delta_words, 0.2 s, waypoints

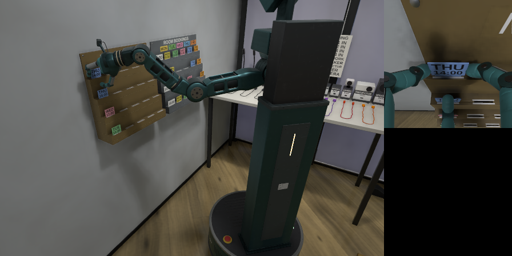R -407 265 992, -69 57 45, 71 41 57, 55, tips 0 -36 152, 32 18 152, -29 17 152. Base. Camera 1367, 0 46 89, 100 1 0

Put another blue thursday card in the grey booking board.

R up 18 close 15t500502499i497498499m501500500 B500500500
